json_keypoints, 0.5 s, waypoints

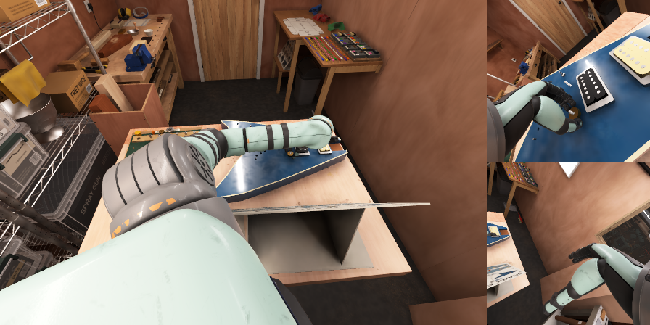R 341 38 573, 0 0 -100, 100 0 0, 81, tips 13 -10 103, 18 89 104, 3 90 105. L 440 440 58, 0 -1 -100, -13 -99 1, 24, tips 13 -21 104, 20 -57 105, 5 -57 105. Base. Head 60 49. Camera 32 70 605, 32 57 -75, 87 -50 0
{"right": {"points": [341.2, 37.8, 693.4, 290.8, 37.6, 573.4, 391.4, 37.8, 573.3], "thumb": [12.6, -10.3, 103.3], "index": [17.8, 89.0, 104.3], "middle": [3.4, 89.6, 105.3]}, "left": {"points": [440.9, 441.0, 178.0, 437.6, 418.7, 58.2, 443.2, 462.0, 57.9], "thumb": [12.6, -20.9, 104.3], "index": [20.2, -56.9, 105.3], "middle": [5.5, -57.3, 105.2]}, "base": [0.0, 0.0, 0.000], "head": [1.052, 0.850]}

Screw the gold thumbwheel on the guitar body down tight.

{"right": {"points": [341.3, 37.7, 693.4, 290.8, 37.5, 573.4, 391.4, 37.7, 573.3]}, "left": {"points": [439.4, 441.9, 176.4, 433.6, 431.6, 56.5, 444.7, 450.3, 56.3], "thumb": [12.8, -29.4, 103.5], "index": [19.4, -49.9, 104.6], "middle": [5.5, -50.2, 104.5]}, "head": [1.049, 0.849]}
